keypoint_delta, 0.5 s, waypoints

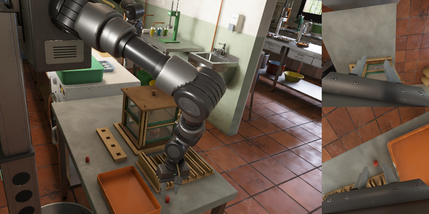R 120 708 720, 0 100 0, -94 0 -33, 40. L -112 456 1419, 0 100 0, 98 0 19, 50. Base. Camera 762, 6 45 89, 99 -12 0

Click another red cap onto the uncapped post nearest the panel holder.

R500534500461500487537500513 L500500500 B500500500
